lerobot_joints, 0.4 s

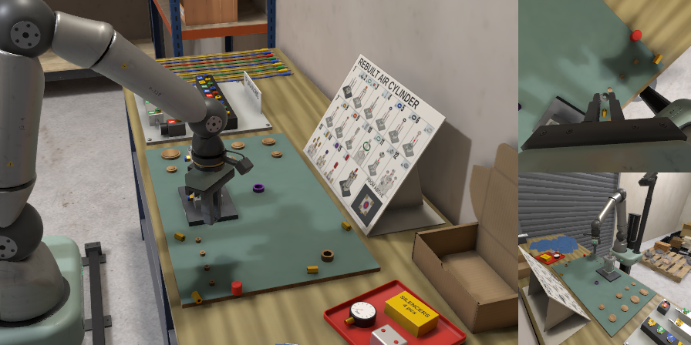R joints 8 9 15 123 -3 48 55, 423 42 973, 0 0 -100, -71 -70 1, 16. Torso joints 487. Base. Camera 244 -1004 1667, 23 84 -49, 96 -26 -1
{"j1.pos": 7.9, "j2.pos": 8.7, "j3.pos": 15.4, "j4.pos": 123.4, "j5.pos": -3.4, "j6.pos": 48.4, "j7.pos": 54.9, "grip.pos": 14, "t1.pos": 487.4, "forward.pos": 0.0, "left.pos": 0.0, "turn_left.pos": 0.0}

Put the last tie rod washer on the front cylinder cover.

{"j1.pos": -0.5, "j2.pos": 10.8, "j3.pos": 19.3, "j4.pos": 112.8, "j5.pos": -4.2, "j6.pos": 57.4, "j7.pos": 67.0, "grip.pos": 11, "t1.pos": 487.4, "forward.pos": 0.0, "left.pos": 0.0, "turn_left.pos": 0.0}
